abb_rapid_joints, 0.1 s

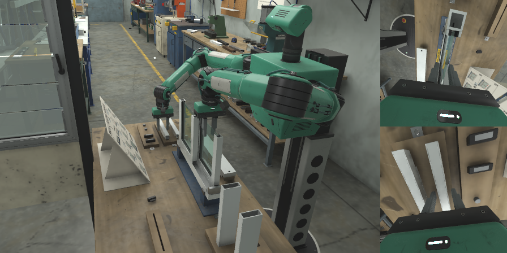R joints 84 73 -106 108 -99 70 -52, 498 -434 845, 0 0 -100, 100 0 0, 40. L joints 115 34 -104 124 107 -80 -4, 432 95 1072, 0 0 -100, 100 0 0, 24. Torso joints 644. Base. Camera 800 1012 1577, -27 -86 -44, -96 29 2
T_ROB_R: MoveAbsJ [84.5,72.7,-106.5,108.2,-99.2,70.0,-52.4], vmax, fine, tool0;
T_ROB_R: g_MoveTo 39.6;
T_ROB_L: MoveAbsJ [114.7,34.4,-103.5,124.1,107.4,-79.5,-4.1], vmax, fine, tool0;
T_ROB_L: g_MoveTo 23.8;
Set_torso [643.6];
Set_base [0.0,0.0,0.0];

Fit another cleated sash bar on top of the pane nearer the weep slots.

T_ROB_R: MoveAbsJ [84.6,72.7,-106.4,108.2,-99.0,70.1,-52.5], vmax, fine, tool0;
T_ROB_R: g_MoveTo 11.6;
Set_base [0.1,-0.1,0.0];
